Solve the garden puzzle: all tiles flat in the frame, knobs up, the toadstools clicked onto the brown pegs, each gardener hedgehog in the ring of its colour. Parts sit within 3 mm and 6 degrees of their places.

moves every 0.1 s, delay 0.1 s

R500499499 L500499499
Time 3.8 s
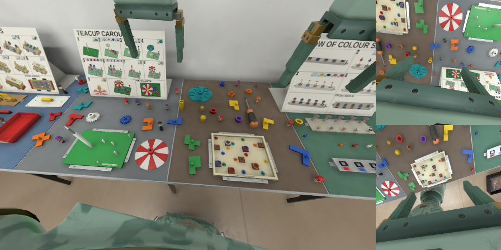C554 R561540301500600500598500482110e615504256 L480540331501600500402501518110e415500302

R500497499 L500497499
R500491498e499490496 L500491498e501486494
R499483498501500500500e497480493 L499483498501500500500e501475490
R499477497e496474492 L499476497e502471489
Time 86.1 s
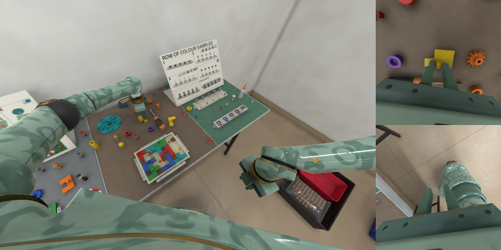C554 R553631276500600500534500406028e619546268 L436643370500600500459500591020e408568306

hold
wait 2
L500498499
L500488499
L501476498
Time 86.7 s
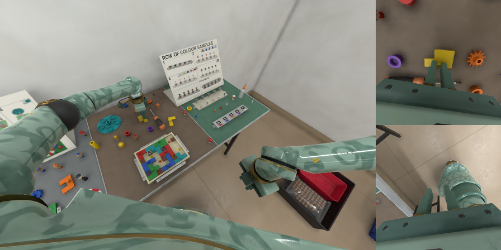C554 R553631276500600500534500406028e619546268 L436642370500600500459500591011e408568306

L508467493
L517465484
L528475473500499500500
L537488464
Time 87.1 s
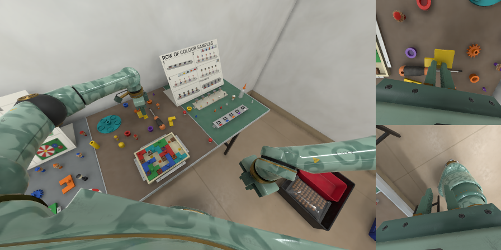C554 R553631276500600500534500406028e619546268 L443628364500600501459499591011e401562305

L542496460499499500500
L543498459499499500500
L544500459
L543500459499499499500
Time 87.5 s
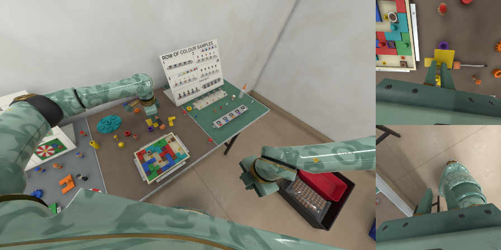C554 R553631276500600500534500406028e619546268 L458627348499600501457499590011e401562305

L543500459
L543500459500499500500
L541501461500499500500
L539503463500499500500
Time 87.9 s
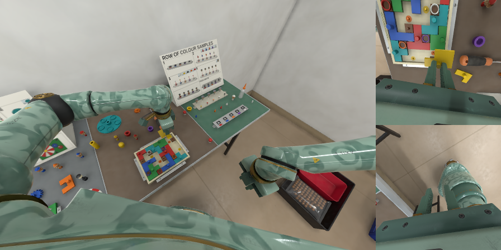C554 R553631276500600500534500406028e619546268 L477627331500600501456499590011e407564308

L532509470
L523515478
L512518487499499499500
L504517494
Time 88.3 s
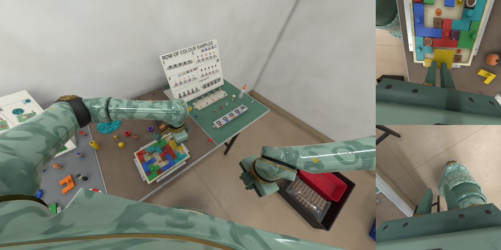C554 R553631276500600500534500406028e618546268 L489632319499600500455500589011e417568310

L501511499
hold
hold
hold
hold
